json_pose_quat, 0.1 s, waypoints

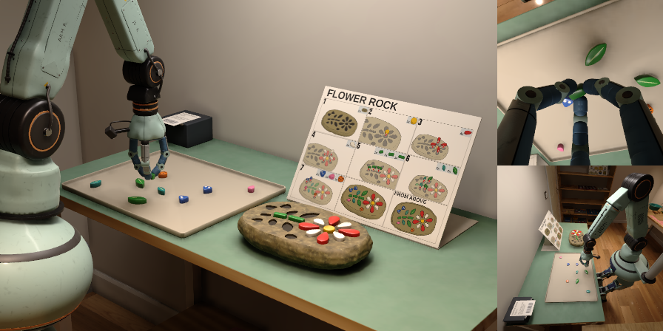R 327 52 91, 0 1 -100, 75 66 0, 11, tips 0 -13 147, 11 6 147, -13 8 147. Base. Camera -817 -1281 753, 70 62 -35, 66 -75 0
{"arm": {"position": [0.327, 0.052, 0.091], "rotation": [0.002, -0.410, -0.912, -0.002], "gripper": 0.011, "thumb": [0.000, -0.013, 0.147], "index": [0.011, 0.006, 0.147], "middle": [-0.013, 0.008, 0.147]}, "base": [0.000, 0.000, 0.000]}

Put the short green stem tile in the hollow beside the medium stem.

{"arm": {"position": [0.337, -0.026, 0.100], "rotation": [0.002, -0.415, -0.910, 0.001], "gripper": 0.000, "thumb": [0.000, -0.010, 0.146], "index": [0.007, 0.005, 0.145], "middle": [-0.010, 0.004, 0.145]}}
